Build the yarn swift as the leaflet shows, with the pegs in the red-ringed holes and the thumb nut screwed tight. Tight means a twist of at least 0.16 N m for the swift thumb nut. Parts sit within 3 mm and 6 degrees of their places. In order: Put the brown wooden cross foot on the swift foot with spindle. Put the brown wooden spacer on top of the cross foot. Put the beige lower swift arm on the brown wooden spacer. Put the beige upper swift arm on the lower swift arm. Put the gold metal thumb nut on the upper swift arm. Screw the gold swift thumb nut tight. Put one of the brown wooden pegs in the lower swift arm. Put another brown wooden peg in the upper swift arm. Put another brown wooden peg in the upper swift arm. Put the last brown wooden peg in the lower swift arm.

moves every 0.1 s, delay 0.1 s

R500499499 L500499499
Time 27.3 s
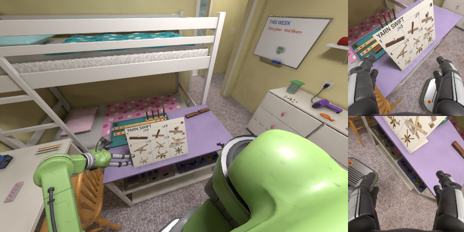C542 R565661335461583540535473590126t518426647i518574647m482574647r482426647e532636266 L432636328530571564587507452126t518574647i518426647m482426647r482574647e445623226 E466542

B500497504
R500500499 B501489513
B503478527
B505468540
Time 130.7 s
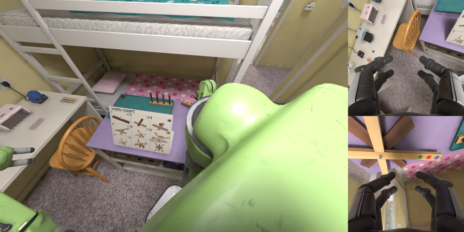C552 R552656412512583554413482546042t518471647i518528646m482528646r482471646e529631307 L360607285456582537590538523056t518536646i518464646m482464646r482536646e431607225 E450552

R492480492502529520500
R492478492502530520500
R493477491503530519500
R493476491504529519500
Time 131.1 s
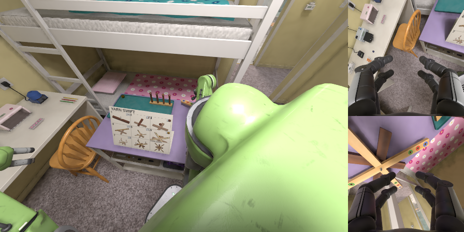C552 R548648409511585552449459576042t518471647i518528646m482528646r482471646e528626307 L360607285456582537590538523056t518536646i518464646m482464646r482536646e431607225 E450552

R493478492504526518500
R494480494504523516500
R496484495504519512500
R498488496503513508500
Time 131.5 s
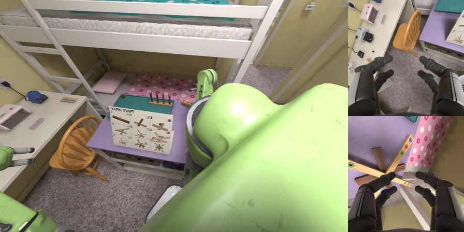C552 R546640406510584553487448584042t518471647i518528646m482528646r482471646e528623306 L360607285456582537590538523056t518536646i518464646m482464646r482536646e431607225 E450552

R499493497502507505500
hold
R500498499500501501500
hold
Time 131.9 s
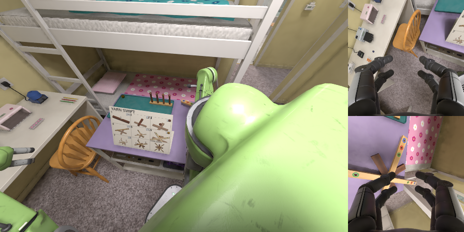C552 R545637406510583555502445583042t518471647i518528646m482528646r482471646e527622305 L360607285456582537590538523056t518536646i518464646m482464646r482536646e431607225 E450552

hold
hold
B501501500
B506503501
B512506503
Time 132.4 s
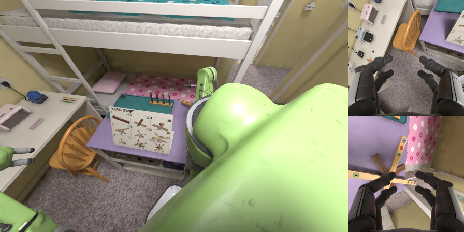C552 R545637406510583554503445583042t518471647i518528646m482528646r482471646e526622305 L360607285456582537590538523056t518536646i518464646m482464646r482536646e430607225 E450552

R498499499 B519510504
B526513505
B532516506
B537519508
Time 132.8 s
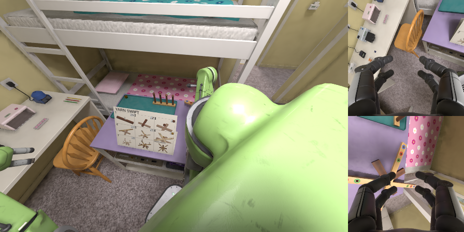C552 R544637406509583555503445583042t518471647i518528646m482528646r482471646e524622306 L359607285456582537590538523056t518536646i518464646m482464646r482536646e428607225 E450552

B542522509
B547524510
B551526511
B554528511
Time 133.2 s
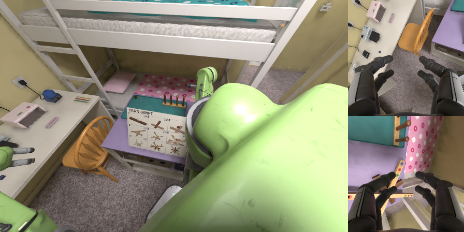C552 R544637406510583555503445583042t518471647i518528646m482528646r482471646e523622306 L359607285456582537590538523056t518536646i518464646m482464646r482536646e427607225 E450552

B557529512
B559530512
B561531513
B561532513
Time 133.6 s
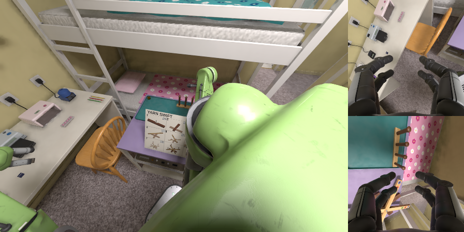C552 R545637406510583554503445583042t518471647i518528646m482528646r482471646e527622305 L360607285456582537590538523056t518536646i518464646m482464646r482536646e431607225 E450552

B561531513
B559530512
B558530512
B555529512
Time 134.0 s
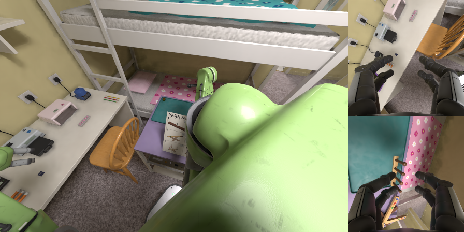C552 R545637406510583554503445584042t518471647i518528646m482528646r482471646e524622306 L360607285456582537590538523056t518536646i518464646m482464646r482536646e428607225 E450552

B552527511
B549525510
B544522509
B539520508
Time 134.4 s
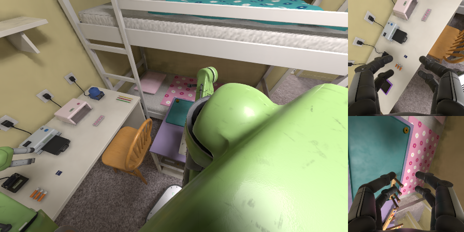C552 R545637406510583554503445583042t518471647i518528646m482528646r482471646e525622306 L360607285456582537590538523056t518536646i518464646m482464646r482536646e430607225 E450552

B533517507
B528514506
B521511504
B515508503
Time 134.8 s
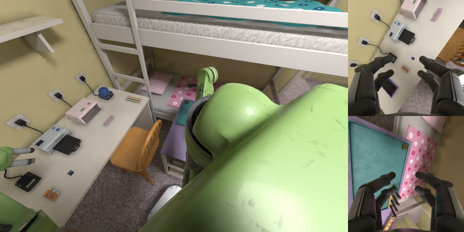C552 R546637405510583554503445583042t518471647i518528646m482528646r482471646e527622305 L360607285456582537590538523056t518536646i518464646m482464646r482536646e431607225 E450552

B508504502
hold
hold
hold
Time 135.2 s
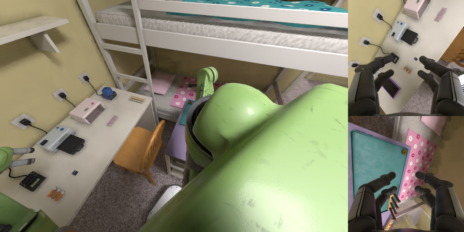C552 R546637405510583555503445583042t518471647i518528646m482528646r482471646e528622305 L360607285456582537590538523056t518536646i518464646m482464646r482536646e432607225 E450552

hold
hold
hold
hold
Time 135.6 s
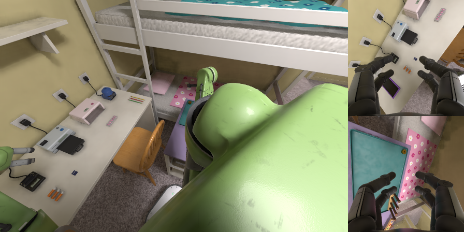C552 R545637406510583554503445583042t518471647i518528646m482528646r482471646e527622305 L360607285456582537590538523056t518536646i518464646m482464646r482536646e431607225 E450552

hold
hold
R501501499 L501501498
R500507499e500508501 L500507499e499507501
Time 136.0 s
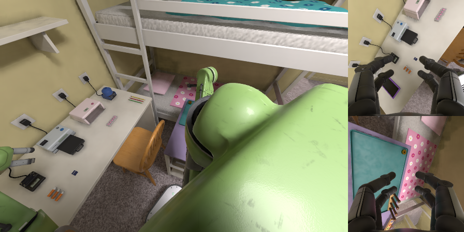C552 R545637406510583555503445583042t518471647i518528646m482528646r482471646e527622305 L360607285456582537590538523056t518536646i518464646m482464646r482536646e431607225 E450552

R499515499e500516500 L499516499e499516501
R499522499e500522499 L500523499e500522500
R500525499e500524498 L500526498e501525499
R501524498e500524499 L501524498e501524499
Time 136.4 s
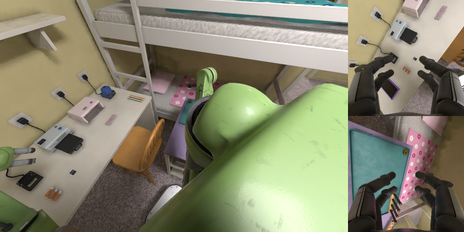C552 R545638406510583554503445584042t518471647i518528646m482528646r482471646e527624305 L360608285456582537590538523056t518536646i518464646m482464646r482536646e431609225 E450552

R501522498e500523500 L501522498e500523500
R501519498e500521501 L500519499e499521501
R500514499e500519502 L500515499e498517502
R500506499 Le498509502
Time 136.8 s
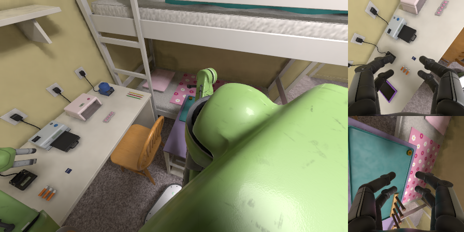C552 R545638406510583554503445584042t518471647i518528646m482528646r482471646e527624305 L360608285456582537590538523056t518536646i518464646m482464646r482536646e431609225 E450552

hold
hold
hold
hold
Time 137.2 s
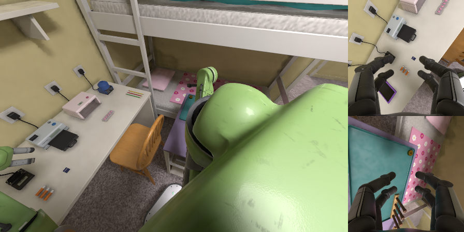C552 R545637406510583555503445583042t518471647i518528646m482528646r482471646e527622305 L360607285456582537590538523056t518536646i518464646m482464646r482536646e431607225 E450552

R499501502500503502500t500503500i500498501m500498501r500502501
R498504507501507505500t500505500i500496501m500496501r500504501
R498507513502512509500i500496500m500496500r500504500
R498510519502516512500t500505498i500493498m500493498r500506498
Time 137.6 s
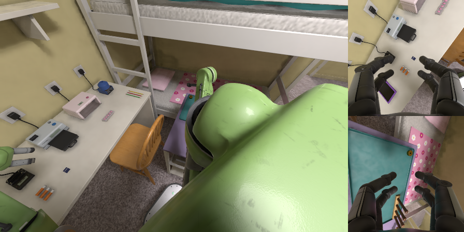C552 R544638408509583554512445583036t518474647i518526647m482526647r482473647e527622307 L360607285456582537590538523056t518536646i518464646m482464646r482536646e431607225 E450552

R497511525501521515500t500501500i500499500m500499500r500502500
R497512530500524517500
R497513532499526517500
R498515531498526517500
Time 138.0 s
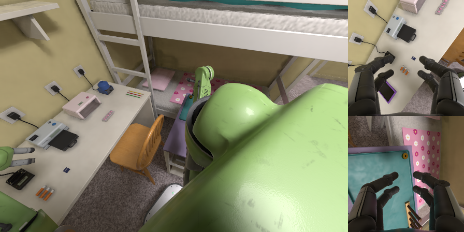C552 R543644420507585552549452573032t518476647i518524647m482524647r482476647e528618318 L360607285456582537590538523056t518536646i518464646m482464646r482536646e431607225 E450552

R498518529498527516500
R497521527498527516500
R496523526498527515500
R496523525498527515500
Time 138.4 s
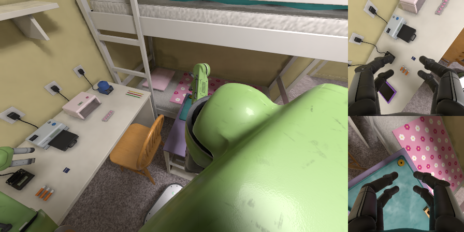C552 R542653432506589545582470548032t518476647i518524647m482524647r482476647e529612330 L360607285456582537590538523056t518536646i518464646m482464646r482536646e431607225 E450552

R496524524498528514500
R496525523498527514500
R496523521499524512500
R497520517499521510500
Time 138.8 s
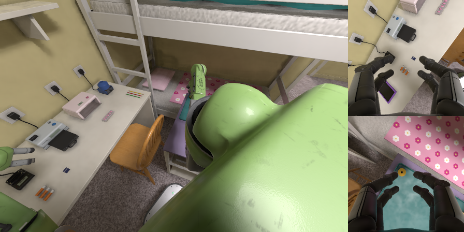C552 R540664443504592539599491513032t518476647i518524647m482524647r482476647e530605343 L360607285456582537590538523056t518536646i518464646m482464646r482536646e431607225 E450552

R498515511500516507500
R498509507500510504500
R499504502
hold
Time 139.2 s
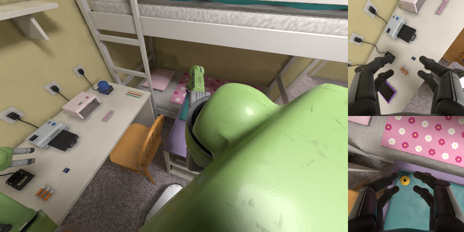C552 R539670447503593537600499493032t518476647i518524647m482524647r482476647e530602348 L360607285456582537590538523056t518536646i518464646m482464646r482536646e431607224 E450552

R500499498501500500500
R500498499
hold
hold
